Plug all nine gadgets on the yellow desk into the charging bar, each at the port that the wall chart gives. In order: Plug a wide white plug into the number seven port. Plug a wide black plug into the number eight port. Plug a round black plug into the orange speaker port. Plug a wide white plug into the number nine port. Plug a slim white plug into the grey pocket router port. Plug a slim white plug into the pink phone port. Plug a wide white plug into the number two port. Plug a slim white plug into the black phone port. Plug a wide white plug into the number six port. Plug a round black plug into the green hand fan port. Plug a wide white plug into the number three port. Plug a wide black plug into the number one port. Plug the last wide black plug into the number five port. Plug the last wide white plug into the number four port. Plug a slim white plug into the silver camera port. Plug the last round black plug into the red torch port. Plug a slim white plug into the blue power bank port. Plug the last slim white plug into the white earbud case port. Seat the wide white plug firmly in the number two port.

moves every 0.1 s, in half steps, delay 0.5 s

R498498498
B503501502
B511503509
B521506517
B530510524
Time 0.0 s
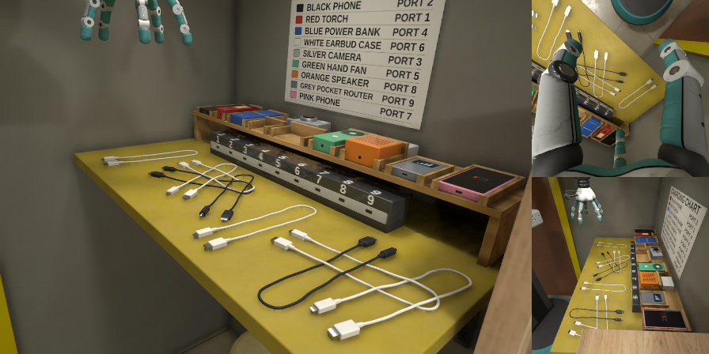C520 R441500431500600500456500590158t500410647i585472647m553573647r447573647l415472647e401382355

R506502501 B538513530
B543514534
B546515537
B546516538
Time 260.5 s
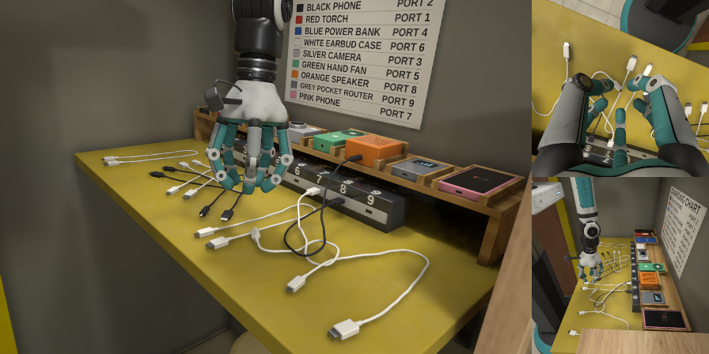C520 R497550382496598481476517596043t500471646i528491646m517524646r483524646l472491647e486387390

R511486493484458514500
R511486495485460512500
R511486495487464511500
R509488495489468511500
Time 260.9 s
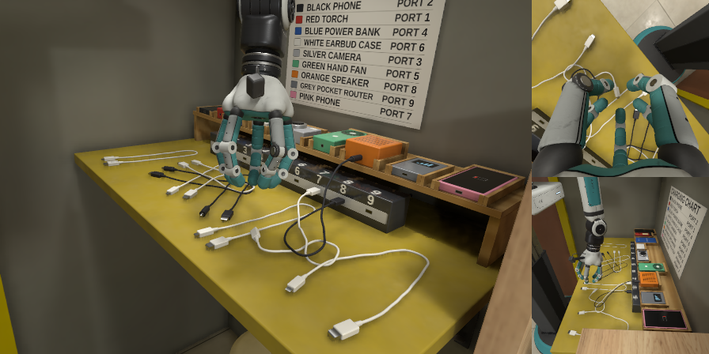C520 R499547380498594467436524573043t500471646i528491646m517524646r483524646l472491647e485387394

R509488495489472511500
R508490497491476509500
R506490499493480507500
R504492496493484505500
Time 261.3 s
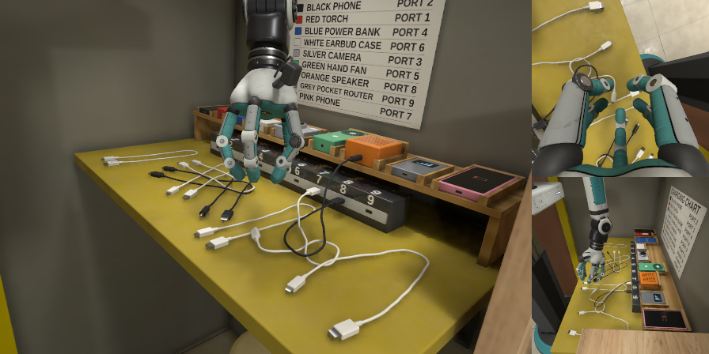C520 R502544378501590456414523546043t500471646i528491646m517524646r483524646l472491647e483388398

R504494498494490503500
R502496498496494502500
hold
R498498498500498500500
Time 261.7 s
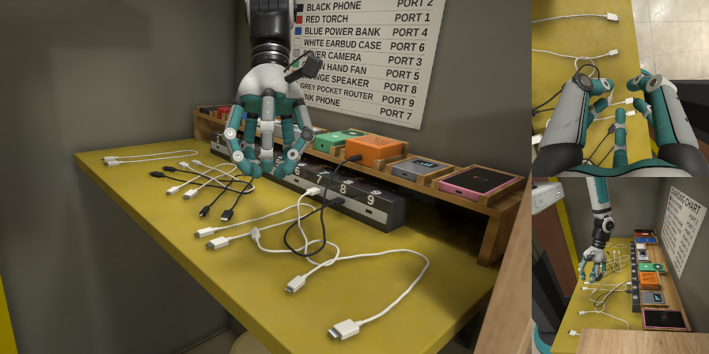C520 R504542378503587450405518525043t500471646i528491646m517524646r483524646l472491647e483388400

hold
hold
hold
hold
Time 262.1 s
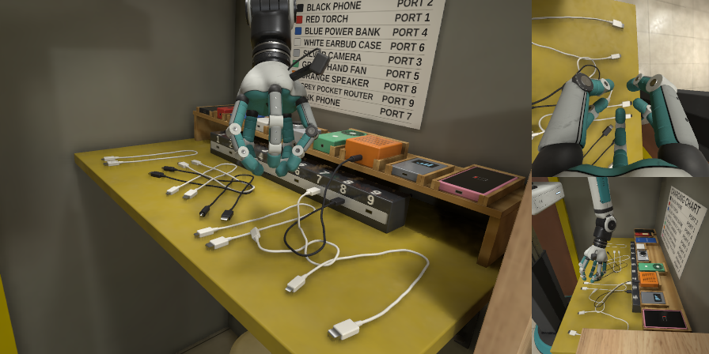C520 R505541378505585447403517517043t500471646i528491646m517524646r483524646l472491647e482388401

hold
R500500496
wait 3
R498502496502504498500
R499508494502510496500
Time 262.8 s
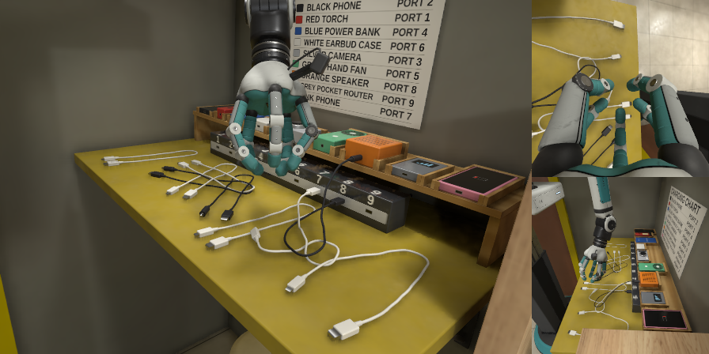C520 R505541377505585447403517517043t500471646i528491646m517524646r483524646l472491647e482388401

R501516490505518494500
R503524488505524491500
R502526486505526489500
R502526486505526489500
R502526486505526489500
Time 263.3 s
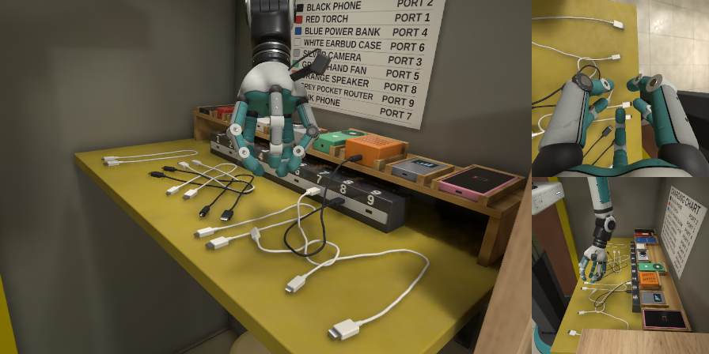C520 R505541377505585448403517519043t500471646i528491646m517524646r483524646l472491647e483389400

R500528486504526486500
R501526488502528486500
R501526488502528486500
R502526486502528486500
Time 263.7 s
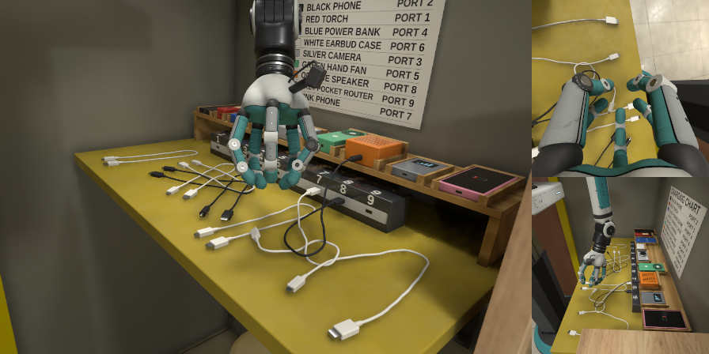C520 R506547375502587450410523537043t500471646i528491646m517524646r483524646l472491647e487393397

R500528486501526488500
R501528488499524488500
R501526490499522490500
R501526494499516492500
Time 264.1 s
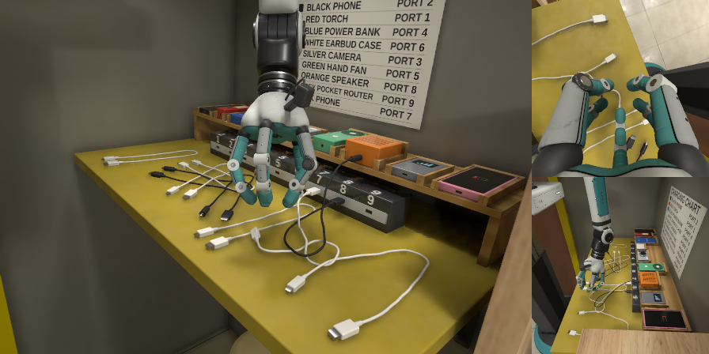C520 R506553372500588452422530555043t500471646i528491646m517524646r483524646l472491647e490398396

R498526496498508496500
R498526498
R498524498
R498520500
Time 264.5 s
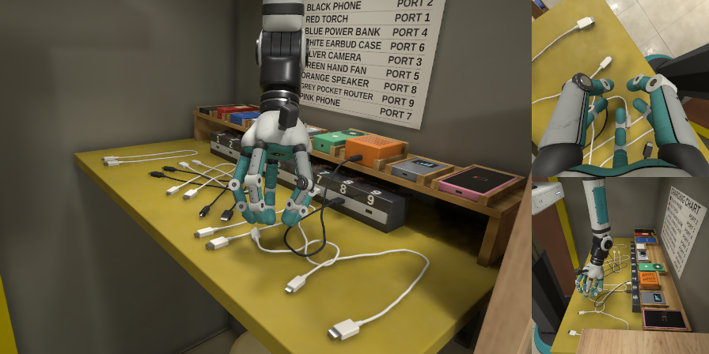C520 R507560370499588452438537569043t500471646i528491646m517524646r483524646l472491647e493405394

R498512498
R495504493
R491500489
R484498480
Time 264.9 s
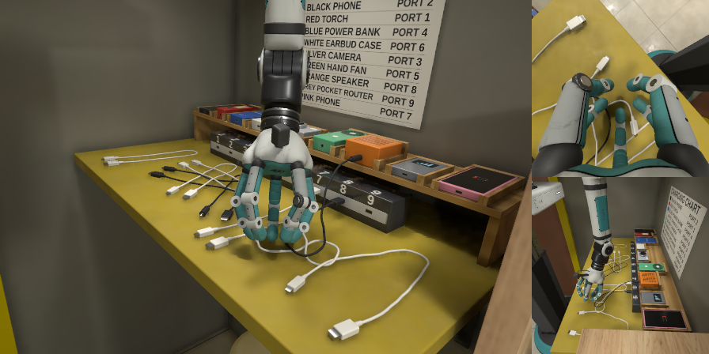C520 R507566369498587451443539572043t500471646i528491646m517524646r483524646l472491647e495411395

R479498473
R475498469
R473498469
R475500469
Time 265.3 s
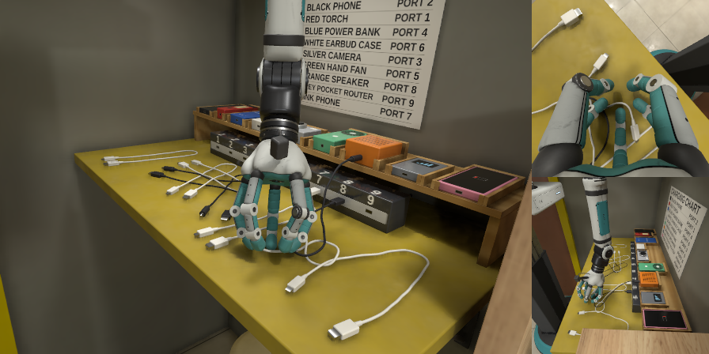C520 R506568368498587451443539572043t500471646i528491646m517524646r483524646l472491647e495412394

R477500471
R482498478
R490496485
R495490493
